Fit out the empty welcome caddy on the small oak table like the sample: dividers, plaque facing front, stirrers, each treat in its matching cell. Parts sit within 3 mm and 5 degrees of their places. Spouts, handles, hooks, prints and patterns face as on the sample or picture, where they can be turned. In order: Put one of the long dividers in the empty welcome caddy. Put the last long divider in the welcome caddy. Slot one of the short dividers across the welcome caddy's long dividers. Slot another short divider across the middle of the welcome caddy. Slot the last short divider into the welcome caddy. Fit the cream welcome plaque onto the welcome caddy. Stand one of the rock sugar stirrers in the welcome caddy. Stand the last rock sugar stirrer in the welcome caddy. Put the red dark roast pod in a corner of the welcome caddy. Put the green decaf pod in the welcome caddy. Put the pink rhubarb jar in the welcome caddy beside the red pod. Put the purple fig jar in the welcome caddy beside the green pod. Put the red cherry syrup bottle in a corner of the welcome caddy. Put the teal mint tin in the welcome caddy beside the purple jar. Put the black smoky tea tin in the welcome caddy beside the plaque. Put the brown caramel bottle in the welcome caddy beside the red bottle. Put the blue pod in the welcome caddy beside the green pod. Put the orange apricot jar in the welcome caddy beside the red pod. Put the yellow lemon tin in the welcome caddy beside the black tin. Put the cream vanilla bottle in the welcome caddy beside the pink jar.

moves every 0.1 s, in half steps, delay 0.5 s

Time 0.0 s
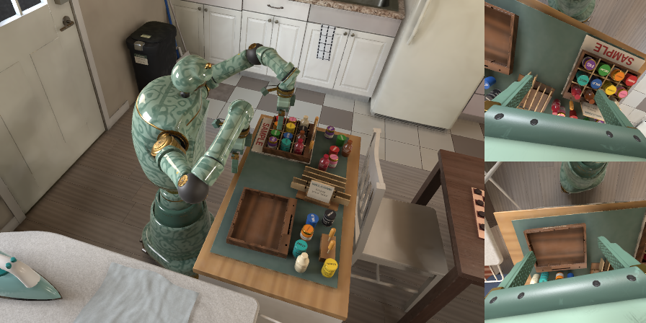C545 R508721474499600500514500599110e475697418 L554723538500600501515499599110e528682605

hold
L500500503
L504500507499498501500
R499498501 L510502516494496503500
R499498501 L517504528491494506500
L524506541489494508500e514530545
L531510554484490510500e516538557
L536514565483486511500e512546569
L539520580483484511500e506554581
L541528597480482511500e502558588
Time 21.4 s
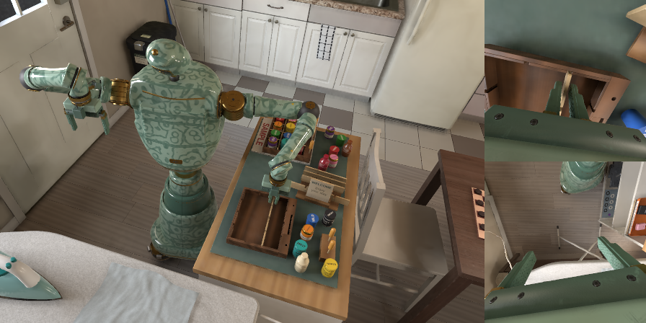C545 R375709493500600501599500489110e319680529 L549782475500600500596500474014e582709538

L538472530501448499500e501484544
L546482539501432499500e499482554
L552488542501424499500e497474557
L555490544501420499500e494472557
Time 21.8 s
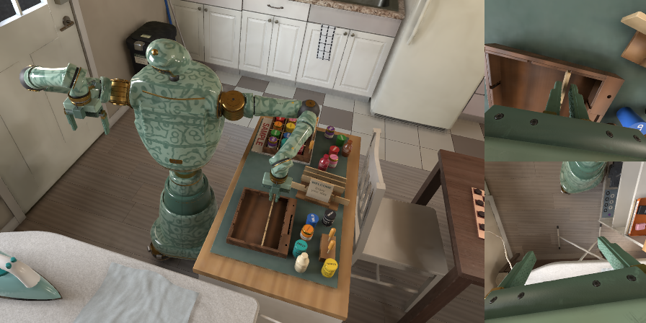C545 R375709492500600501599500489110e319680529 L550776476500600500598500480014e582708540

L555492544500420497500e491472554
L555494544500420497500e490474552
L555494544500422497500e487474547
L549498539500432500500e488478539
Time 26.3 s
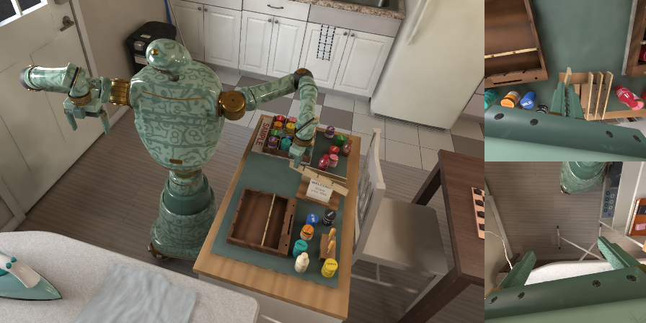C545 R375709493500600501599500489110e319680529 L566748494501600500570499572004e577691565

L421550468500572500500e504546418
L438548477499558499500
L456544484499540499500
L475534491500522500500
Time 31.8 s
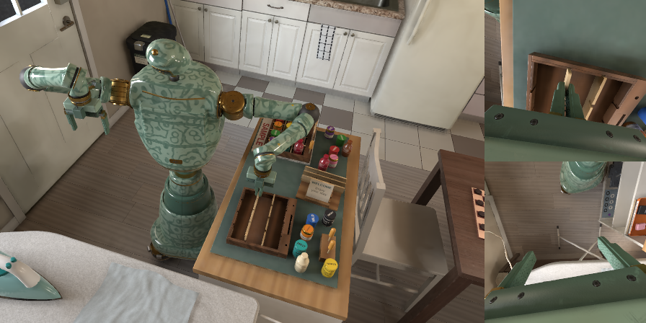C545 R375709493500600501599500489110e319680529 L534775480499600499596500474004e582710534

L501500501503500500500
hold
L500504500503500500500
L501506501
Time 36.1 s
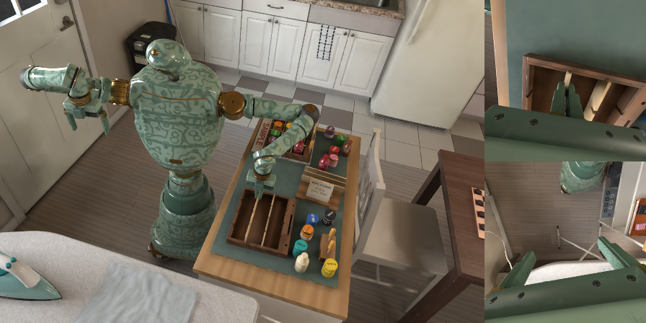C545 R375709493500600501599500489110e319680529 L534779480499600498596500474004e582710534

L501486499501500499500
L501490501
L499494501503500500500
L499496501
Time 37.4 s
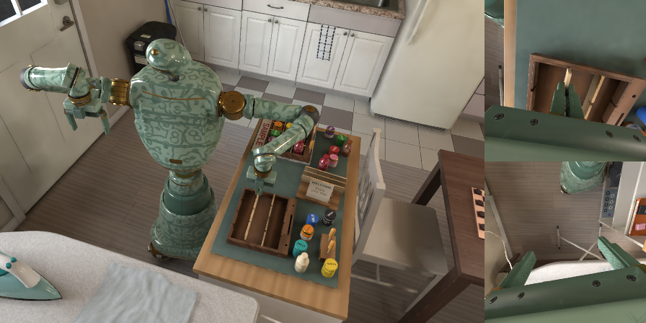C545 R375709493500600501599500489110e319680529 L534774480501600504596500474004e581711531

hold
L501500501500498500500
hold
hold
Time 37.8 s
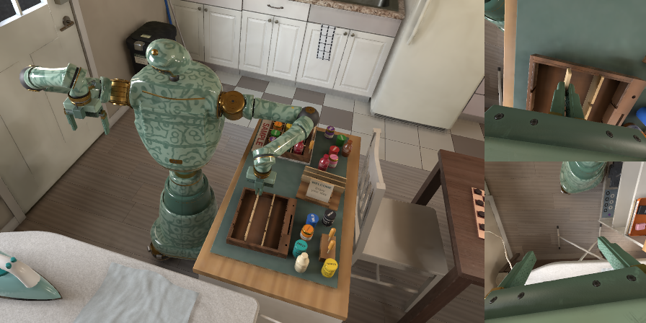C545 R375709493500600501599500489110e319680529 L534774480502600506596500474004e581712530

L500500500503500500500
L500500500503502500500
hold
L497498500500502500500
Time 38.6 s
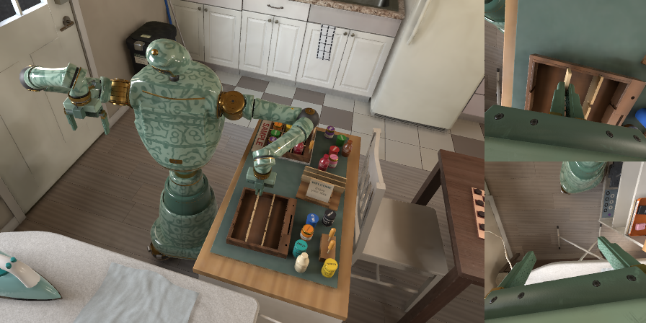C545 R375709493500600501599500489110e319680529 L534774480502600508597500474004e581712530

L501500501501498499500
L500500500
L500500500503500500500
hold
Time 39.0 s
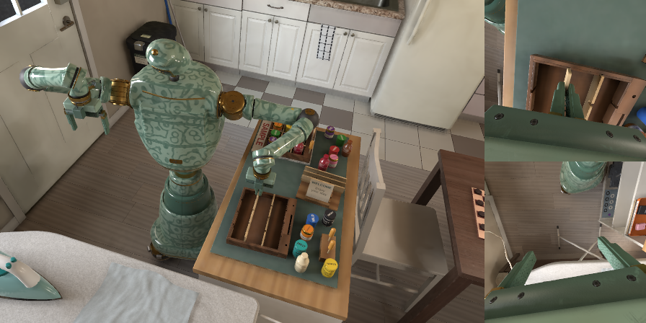C545 R375709493500600501599500489110e319680529 L534774480502600508596500473004e581712529

hold
hold
L499500499
L499502499
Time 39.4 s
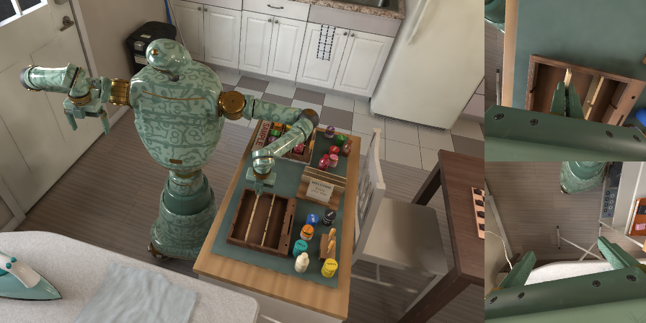C545 R375709493500600501599500489110e319680529 L534774480503600509597500474004e581713529

L499504499497500500500
L499504499
L501502499
hold
L501500501
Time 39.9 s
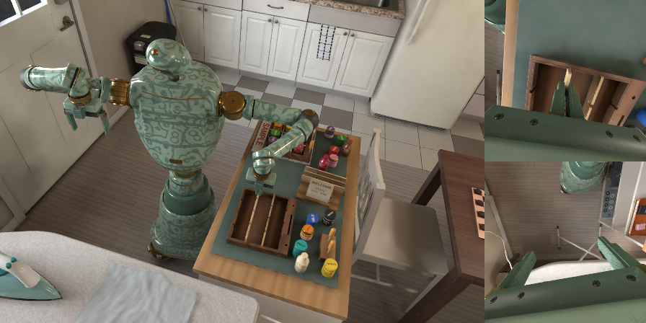C545 R375709493500600501599500489110e319680529 L534774479502600509597500474004e580713528

L499500501497500500500
hold
L499500501
L500504500
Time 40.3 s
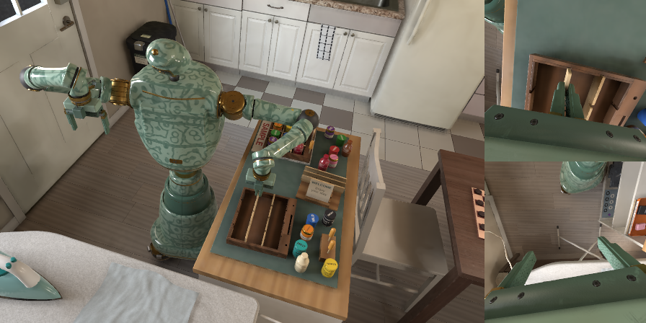C545 R375709493500600501599500489110e319680529 L534775479502600508597500474004e581713529

L501506499499500501500
L500510500
L500514500496500501500
L500516500
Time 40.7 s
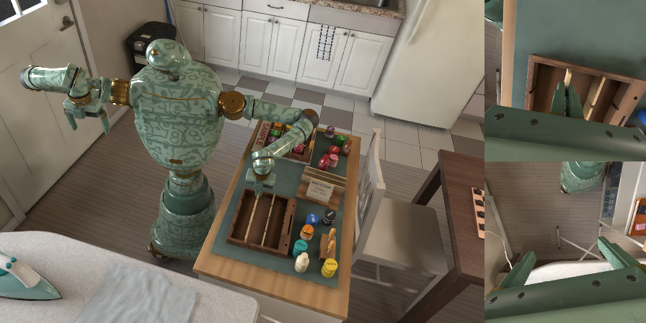C545 R375709493500600501599500489110e319680529 L534775479502600507597500474004e581713529

L500514500497500500500
L500514500
L500512500
L500508500
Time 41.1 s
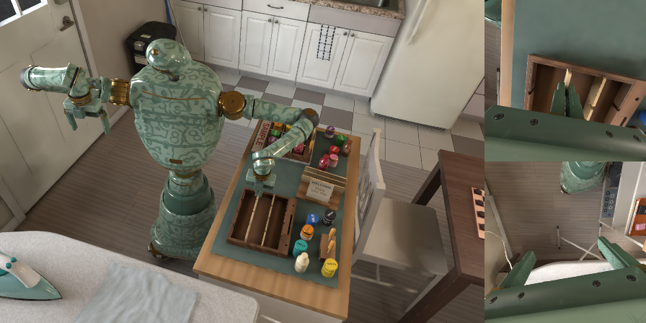C545 R375709493500600501599500489110e319680529 L534777479502600506597500474004e581712530

hold
hold
hold
L500502500500500500510
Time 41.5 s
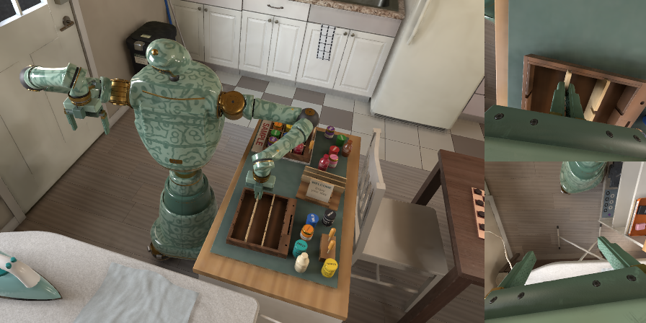C545 R375709493500600501599500489110e319680529 L534780479502600504597500474004e581713530

hold
hold
hold
L500494503
L501484501
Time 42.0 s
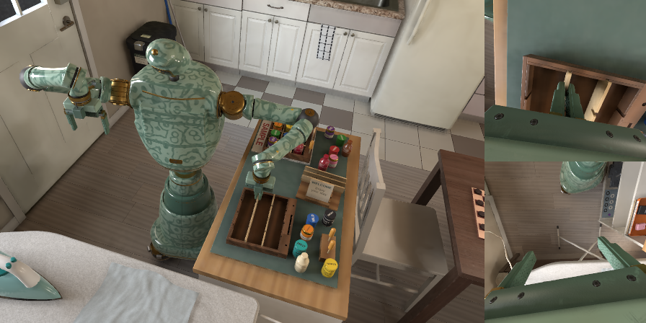C545 R375709493500600501599500489110e319680529 L534781479502600505597500474005e581713530

L508470503499506501500
L523456509499516501500
L545448515499530501500
L570446523499546501500e506456575
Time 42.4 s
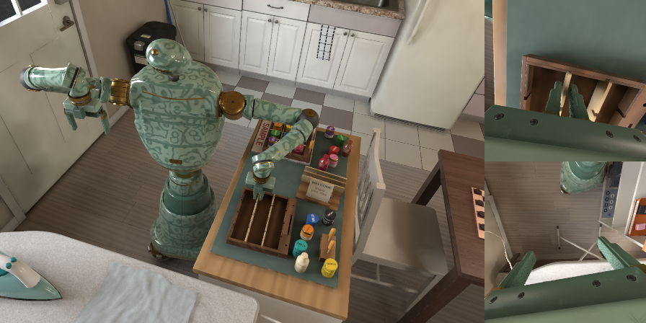C545 R375709493500600501599500489110e319680529 L534781479502600505597500474014e581713530

L587450529499558501500e502458588
L599454532497566503500e496468593
L603456534497570503500
L604456535499572501500
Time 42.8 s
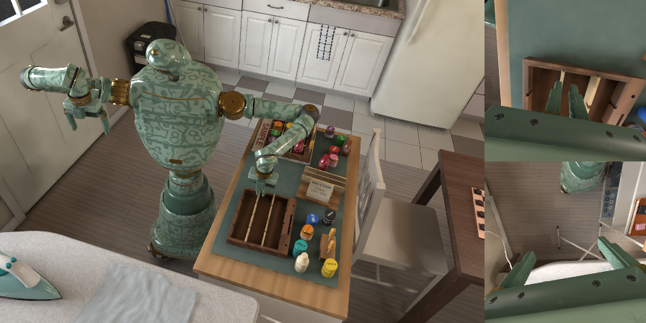C545 R375709493500600501599500489110e319680529 L539772481501600504593500463014e582707536

L604460535499572501500
L604464535499572501500e490510552
L603478534497572500500e492522541
L600502534499570499500e495528530
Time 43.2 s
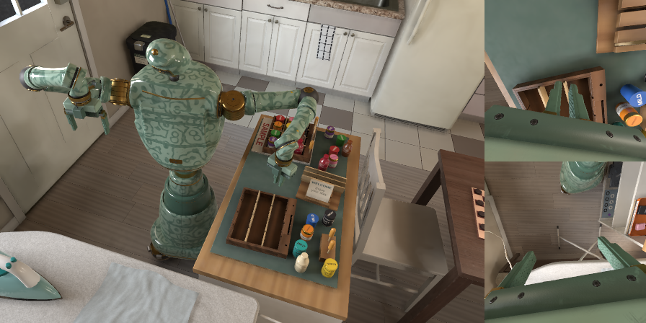C545 R375709493500600501599500489110e319680529 L559762487500600501566501425014e581700556

L594530531499564499500e498536518
L589554528499560499500e500544511
L578566522499554499500e500544506
L562564518497544497500e501538499
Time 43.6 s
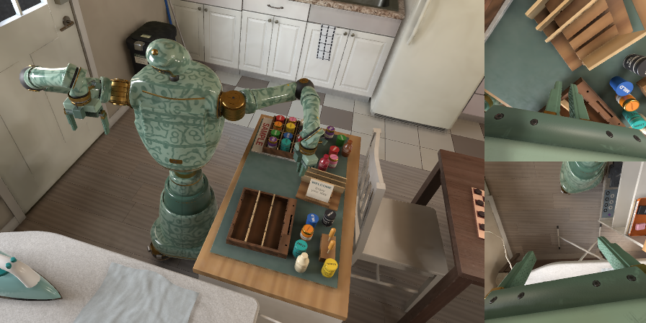C545 R375709493500600501599500489110e319680529 L581755495499600500519500402014e579701568

L542552512499528496500e500528500
L523536506500516497500e501516496
L508520503e501508496
hold
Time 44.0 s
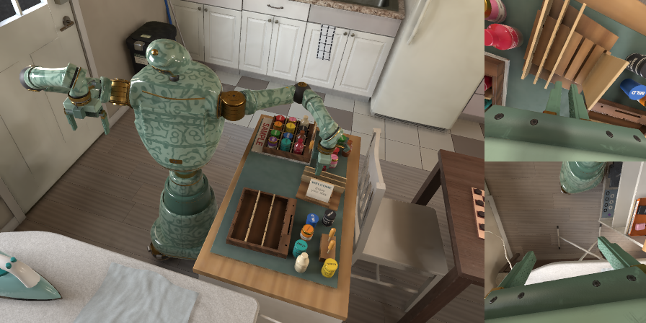C545 R375709493500600501599500489110e319680529 L600765501497600500476499403014e578710570

hold
hold
L500502500
L501506499500500497500
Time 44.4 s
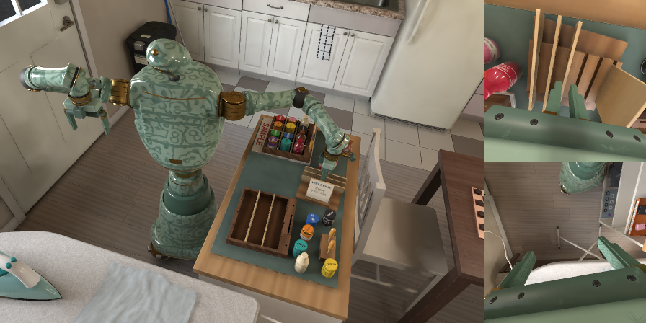C545 R375709493500600501599500489110e319680529 L606773503498600499462499408014e579714570

L503512497501500496500
L504518499
L503524500501500499500
L501526501
L500520500
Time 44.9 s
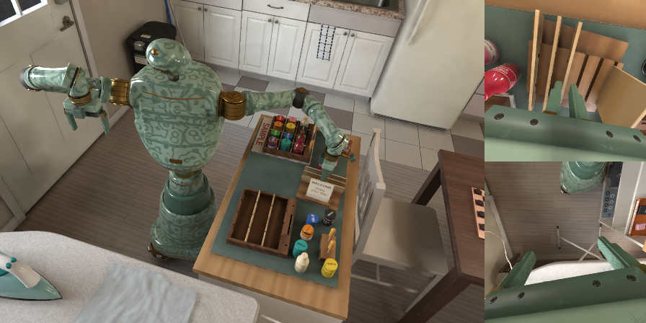C545 R375709493500600501599500489110e319680529 L606773503499600499462499407014e579714570

L500512500
L500506500
hold
hold
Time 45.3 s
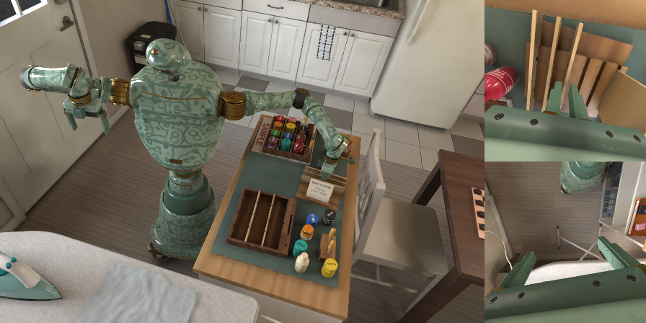C545 R375709493500600501599500489110e319680529 L607778503501600501462501408014e579715569

L500498500500500500486
hold
hold
hold
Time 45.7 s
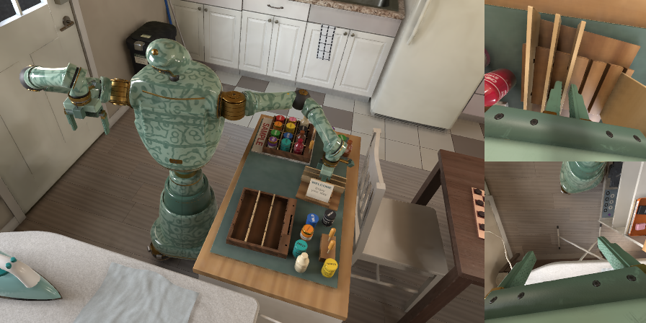C545 R375709493500600501599500489110e319680529 L607781503501600501462501408014e579715569

hold
hold
hold
hold
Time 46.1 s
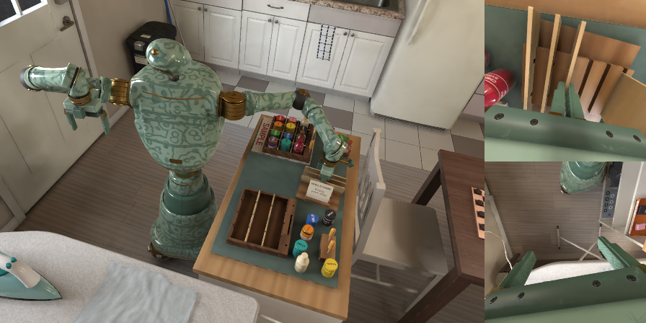C545 R375709493500600501599500489110e319680529 L607780503501600501462501408004e579715569

hold
hold
hold
hold
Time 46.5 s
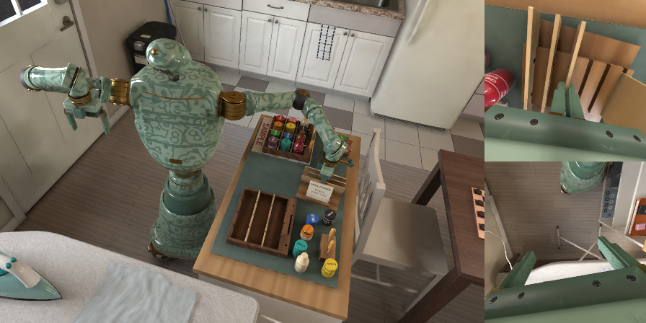C545 R375709493500600501599500489110e319680529 L607780503501600501462501408004e579715569

hold
L499488501
L497474500
L487454496e499494504
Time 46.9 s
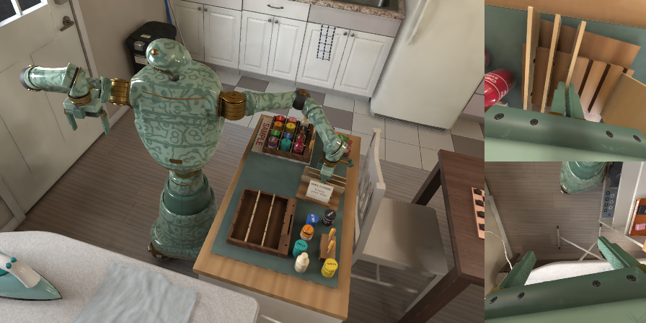C545 R375709493500600501599500489110e319680529 L607780503501600501462501408004e579715569

L475434488
L458420480500498500500
L439412472
L428414467501496501500e504468484
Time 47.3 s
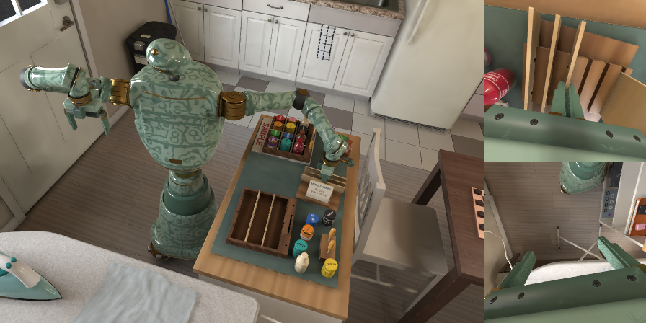C545 R375709493500600501599500489110e319680529 L607778503501600500462501408004e579715569

L421420462500496503500e506470475
L414440458500496503500e507476465
L406464455500496503500e509486458
L400494452500494503500
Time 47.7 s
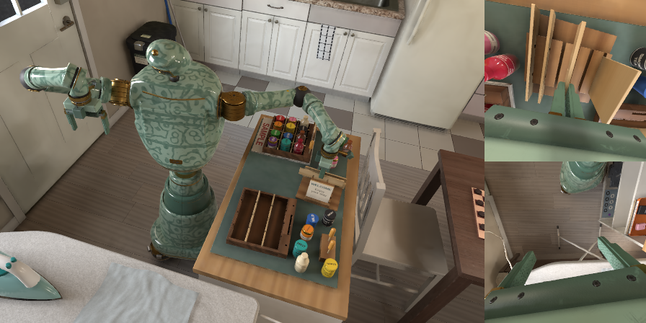C545 R375709493500600501599500489110e319680529 L598762499501600500463501407004e579710569

L396520451499494501500
L396538451499494501500
L397546449
L399550451499496501500
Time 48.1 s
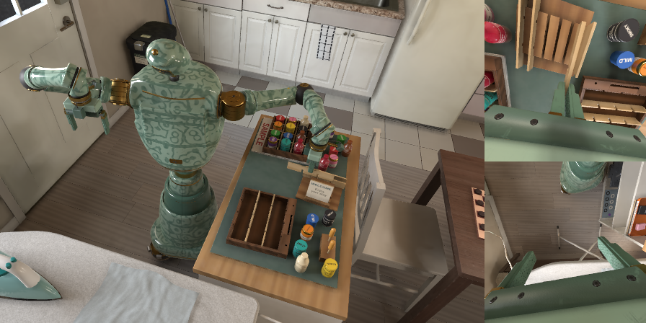C545 R375709493500600501599500489110e319680529 L581749490501600500466500406004e580705562

L403550452497494503500
L417548461
L435544471499496501500
L459534481
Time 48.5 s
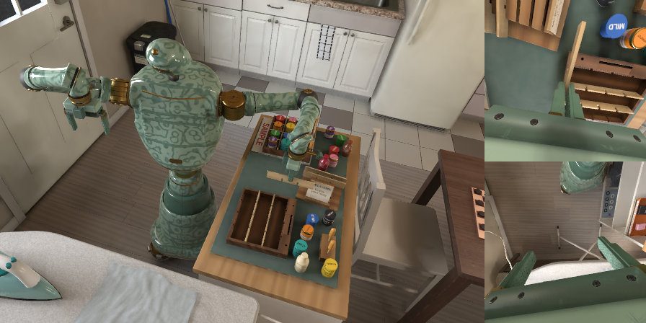C545 R375709493500600501599500489110e319680529 L559756479500600499470500405004e582705548

L480524491
L494512497
hold
hold
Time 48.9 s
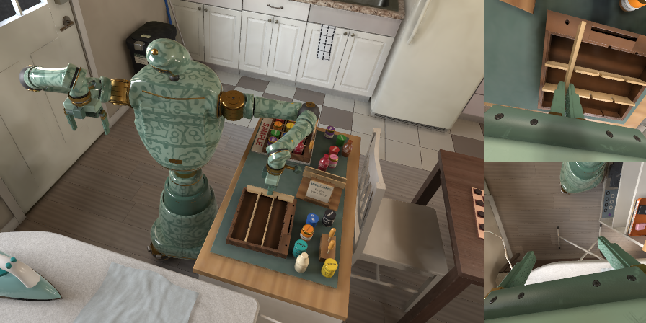C545 R375709493500600501599500489110e319680529 L541766471499600498473498404004e581710532

hold
L503500500
L503502500501500499500
L504506499504498499500
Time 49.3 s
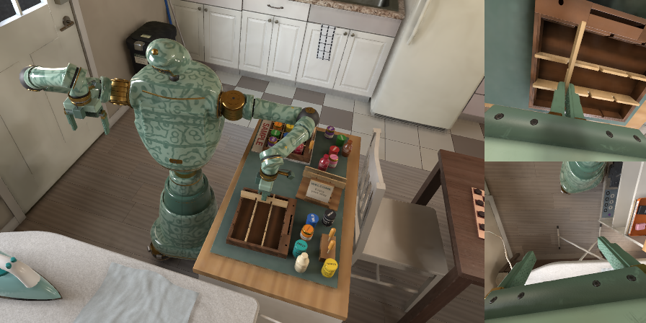C545 R375709493500600501599500489110e319680529 L538769469499600498474498404004e581711530

L504508499
L503512500501500499500
L501516501
L501516501
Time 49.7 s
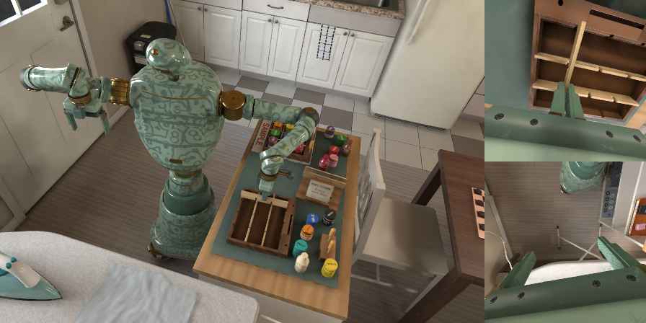C545 R375709493500600501599500489110e319680529 L539770469499600498474498404004e581712530

L500512500
L501510501
L501510501
L500508503
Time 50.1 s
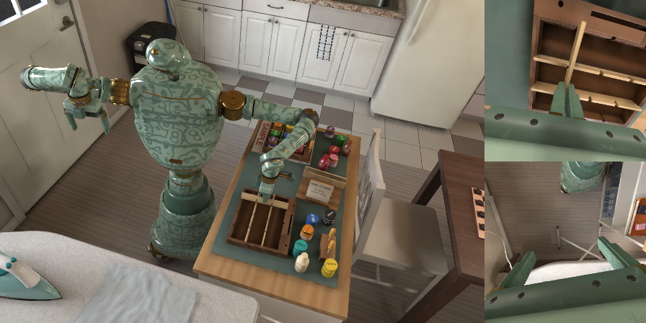C545 R375709493500600501599500489110e319680529 L539772469500600500474500403004e581712528

hold
L499508501
hold
L500510500
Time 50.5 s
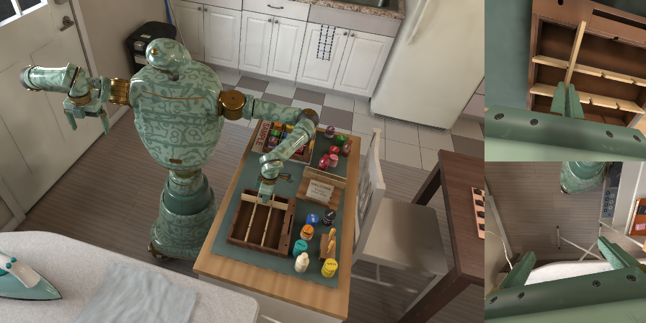C545 R375709493500600501599500489110e319680529 L539774469500600500474500403004e581712529

L501510499
L501510501
L501512501
L501516501
L500520500
L500528500
L500534500
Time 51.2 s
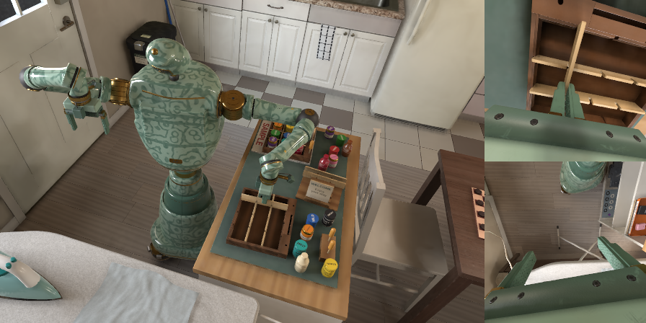C545 R375709493500600501599500489110e319680529 L539774469500600500474500403004e581712528

L501532501
L501524501
L501518501
hold
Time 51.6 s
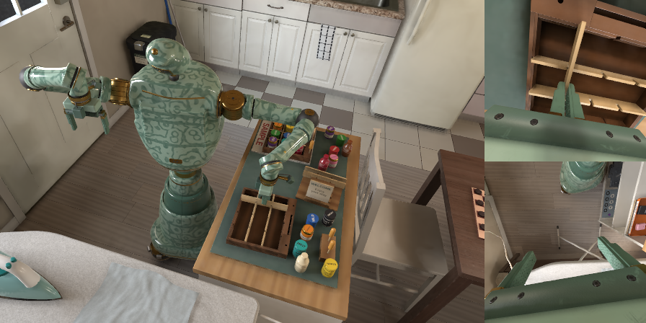C545 R375709493500600501599500489110e319680529 L539776469500600500474500403004e580713528

hold
hold
hold
L503504500
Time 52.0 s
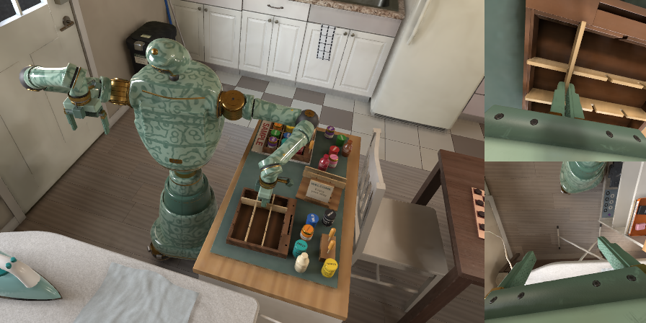C545 R375709493500600501599500489110e319680529 L539780469500600500474500403004e580713528

L503500500
L501498501
hold
L499500501
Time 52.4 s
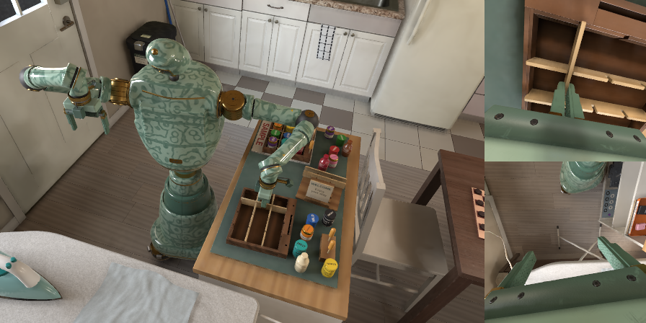C545 R375709493500600501599500489110e319680529 L539780469500600500474500403004e580713528

L497500500
L499500499
L500502497
L501502499
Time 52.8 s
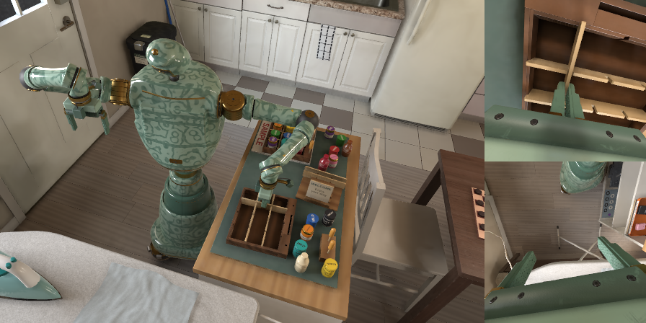C545 R375709493500600501599500489110e319680529 L539780469500600500474500403004e580713528

hold
L501502501
hold
L501504501
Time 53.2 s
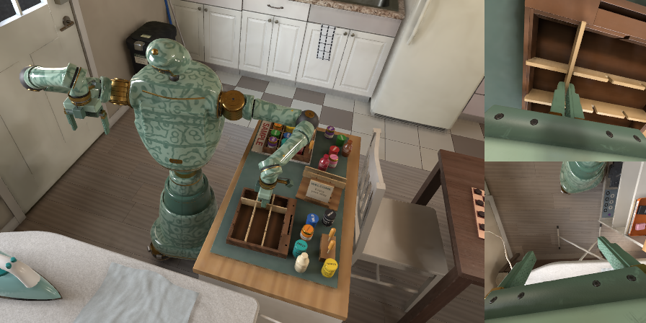C545 R375709493500600501599500489110e319680529 L539780469500600500474500403004e580714528

L500504500
hold
L500506500
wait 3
L500506500500498500510
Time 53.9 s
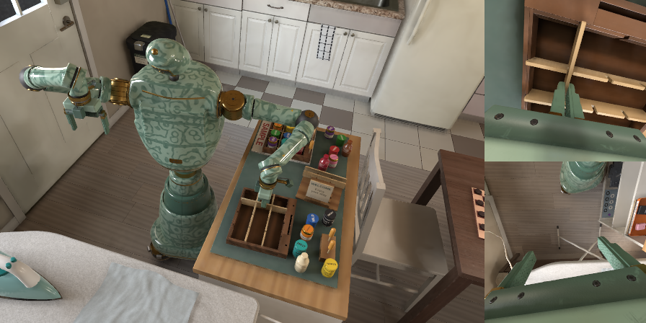C545 R375709493500600501599500489110e319680529 L539780469501600500474500403004e580714528

hold
L500504500501500501500
hold
L500494503
L500484503
L510470507
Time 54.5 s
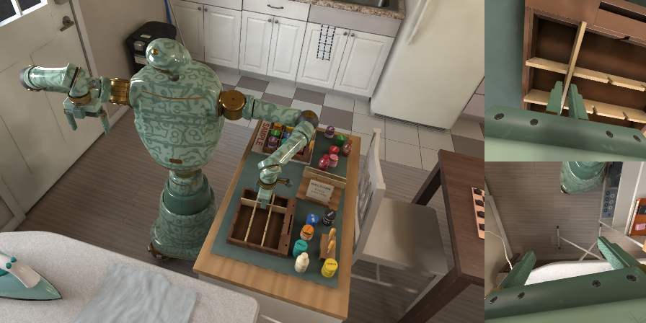C545 R375709493500600501599500489110e319680529 L539781469501600500475500403014e580714527

L525456514499502501500
L546448527
L567446540500504500500e511474574
L584448549500506500500
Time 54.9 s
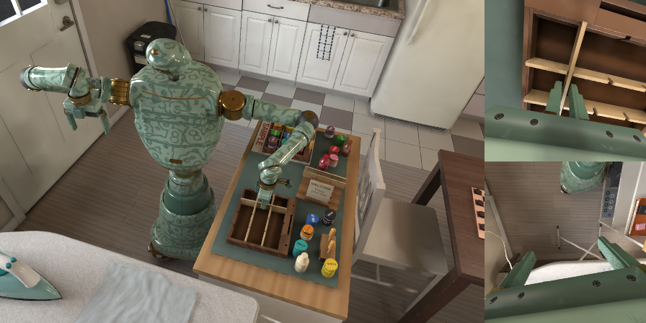C545 R375709493500600501599500489110e319680529 L539780469501600500474501403014e580713528

L591454553
L596454558500504500500
L596454558500506500500e491486585
L598458558500506500500
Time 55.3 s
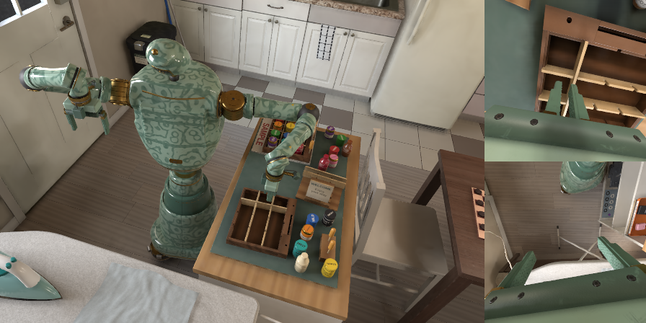C545 R375709493500600501599500489110e319680529 L549769475500600500473500404014e582708539

L597468556501506501500
L597486556501506501500
L593510555500506500500
L590534552e491526537
